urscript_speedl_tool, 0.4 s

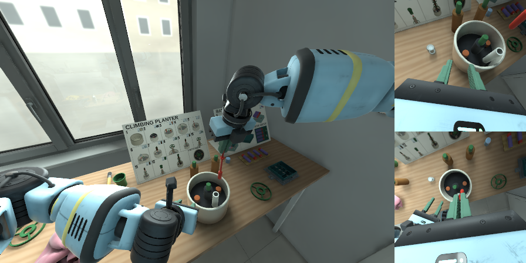R 83 265 334, -9 97 24, 94 0 34, 5. L -37 440 252, 19 71 68, 96 -1 -27, 38. Base. Camera 567, 0 52 86, 100 0 0

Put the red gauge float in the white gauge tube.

speedl(in_tool([-0.115, -0.063, -0.002, 0.03, 0.00, -0.12]), a=5) # right
rq_move(255) # right
speedl(in_tool([-0.077, -0.222, 0.039, -0.03, -0.19, 0.03]), a=5) # left
rq_move(167) # left
set_base([0.000, 0.000, 0.000])
